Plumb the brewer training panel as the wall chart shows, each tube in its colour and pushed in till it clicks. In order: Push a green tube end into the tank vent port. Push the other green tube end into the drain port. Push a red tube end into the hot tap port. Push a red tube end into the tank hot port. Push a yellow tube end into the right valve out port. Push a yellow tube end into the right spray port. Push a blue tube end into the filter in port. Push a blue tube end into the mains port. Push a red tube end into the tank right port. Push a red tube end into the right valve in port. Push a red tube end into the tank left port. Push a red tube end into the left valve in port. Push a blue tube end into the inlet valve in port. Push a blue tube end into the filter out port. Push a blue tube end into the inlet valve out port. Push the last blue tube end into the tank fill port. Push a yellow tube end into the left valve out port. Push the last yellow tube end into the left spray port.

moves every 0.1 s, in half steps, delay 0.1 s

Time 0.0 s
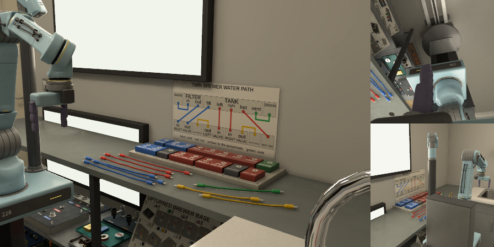C511 R413551488500600500436500423072e353481540

hold
B501500502
B502500507
B505500513
B508500520
B511500526
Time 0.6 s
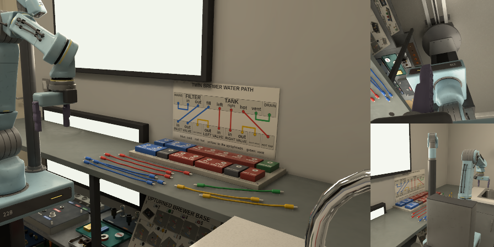C511 R416551490500600500438500421072e356481540

B514500533
B516499539
B519499545
B522498550
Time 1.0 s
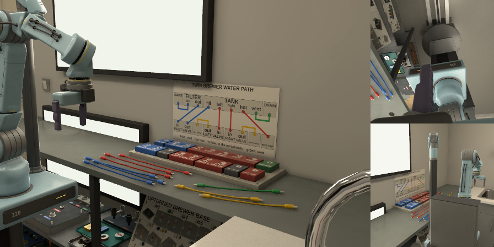C511 R428551496500600500447500415072e364481540

B525496556
B527495560
B530494566
B532492569
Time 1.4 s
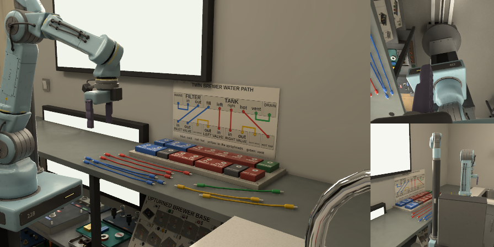C511 R446551507500600500463500407072e376481539

B534488572
B536486574
B538483579
B538480581
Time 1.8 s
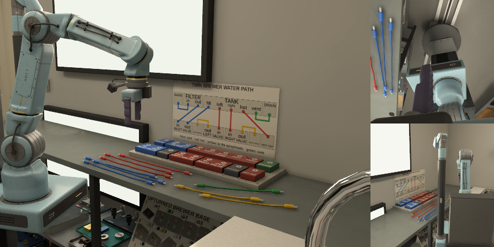C511 R466551523500600500484500401072e390481537

B538477583
B537474584
B536472584
B534469584
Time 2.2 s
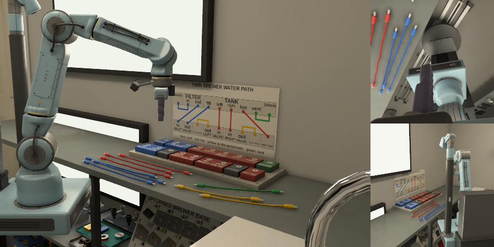C511 R482551540500600500509500400072e405481535

B531467584
B529467583
B526466581
B522465579
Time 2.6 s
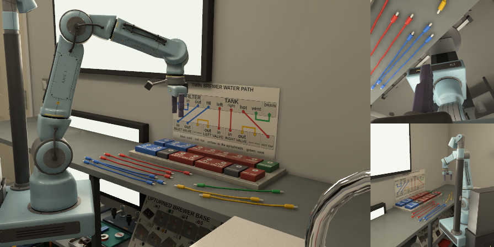C511 R491551558500600500534500406072e417481532

B519466577
B516467575
B513469569
B511470567
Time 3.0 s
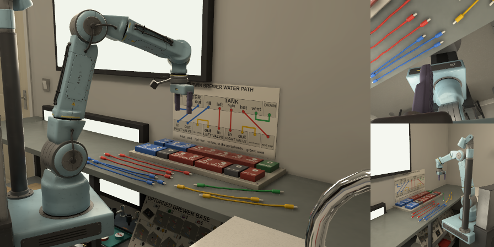C511 R492551571500600500555500417072e425481529

B508473563
B506476557
B504478553
B503480547
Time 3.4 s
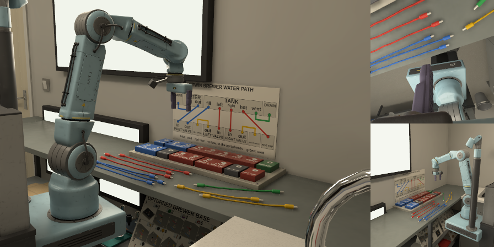C511 R487551581500600500570500428072e429481527

B502483541
B501486535
B501489528
B500492522
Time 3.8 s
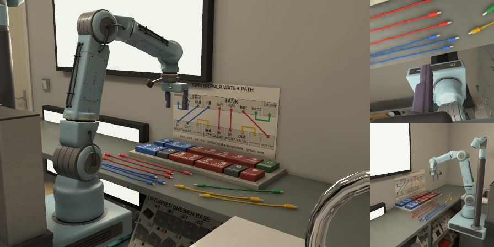C511 R483551586500600500578500437072e431481526

B500494517
B500497510
hold
hold
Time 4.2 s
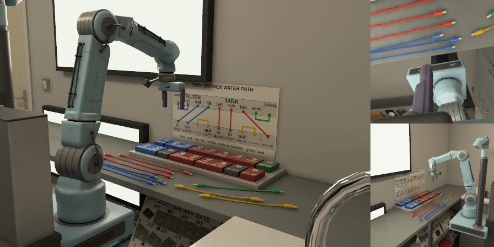C511 R480551588500600500580500440072e431481526

hold
hold
hold
R499496473500496500500
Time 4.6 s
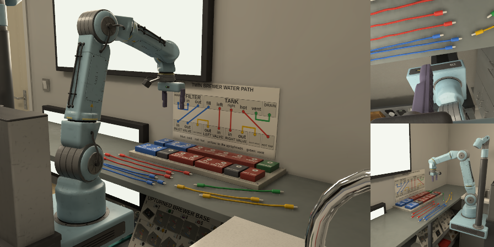C511 R480551588500600500580500440072e431481526

R499492443503492500500
R498484408506486500500
R496482385507480501500
R497480375507474501500
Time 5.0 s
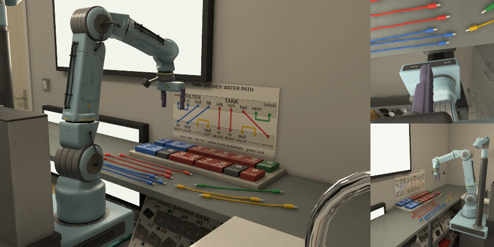C511 R480549573500600502585501447072e425478511

R496480373507470501500
R497480375508468499500
R497480375510466498500
R497480378510466498500
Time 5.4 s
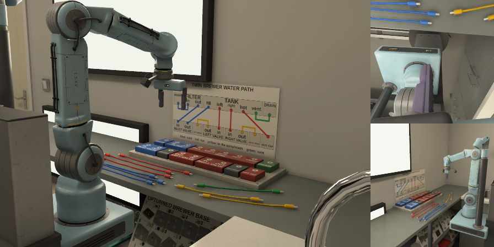C511 R479544546499600509594504467072e414479491

R498482377510466498500
R497480375508466497500
R497480375508466497500e466528417
R497480375508468497500
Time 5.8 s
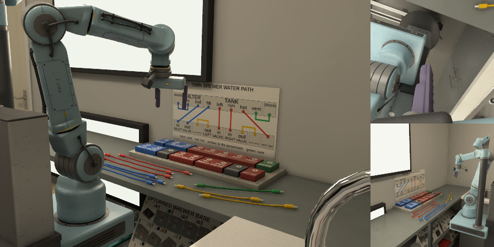C511 R478540519497599516600504493072e405484473

R497482378508472497500
R497482387507476495500
R498484398505482497500
R500486423501488498500
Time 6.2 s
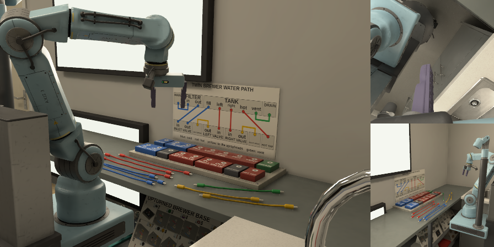C511 R477536493496597523599501513072e400492458

R501492450501492498500
R498496477
R499498492
hold
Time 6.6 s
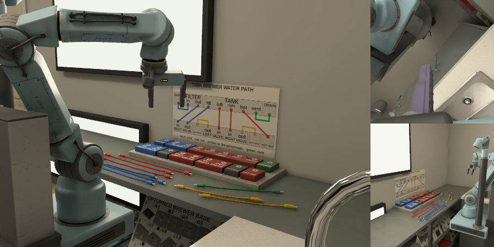C511 R477535484496597524598500518072e399493455

hold
R480502517496504499460e480496517
R459506536489510498460e452490543
R439512558483520496460e435494547
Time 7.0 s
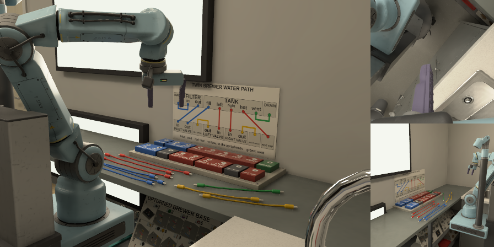C511 R474535486497598522599500515069e395492460

R430520575481528494464e432504539
R432530582478534494500
R443540588478538494500
R461548588481540497500
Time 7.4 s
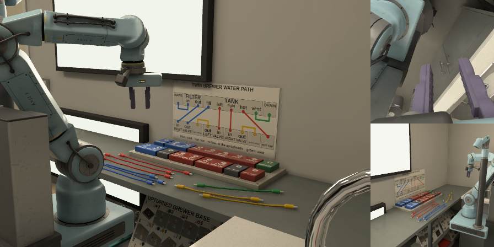C511 R460540502504600506600496494027e382492469

R475556587483544498500
R496560584484546500500
R513564580487548500500
R529568573490550502500
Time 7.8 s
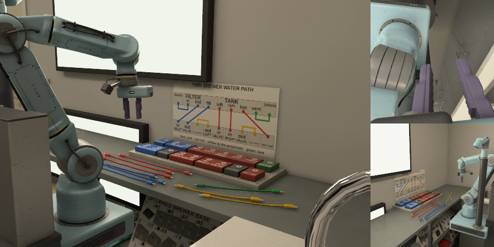C511 R456553521505599490592492462027e388485485

R540570567492550506500
R550568559492550509500
R556564551494550510500
R560562544497550513500
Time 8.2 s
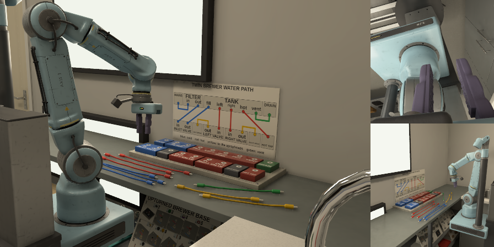C511 R465568534495598483572492431027e413478503

R563560541498548517500
R566558536497546521500
R569558533498546524500
R569556530498544527500
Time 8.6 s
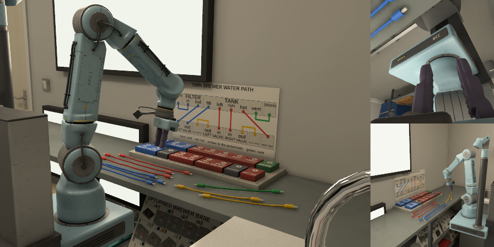C511 R479581543474596486544498410027e443482518

R570554526497540531500
R576554526497536534500
R578554525497534534500
R581554522497532537500
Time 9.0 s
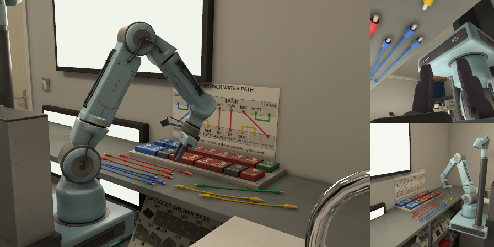C511 R495593549449586495515503401027e472495527

R584552519497528540500
R580548514497522537500
R575544512497516531500
R557532510497510521500
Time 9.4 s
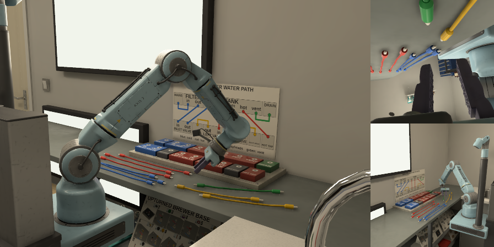C511 R513604553427568504495501400028e496517529

R540522506500508513500
R520510501500504506500
hold
hold
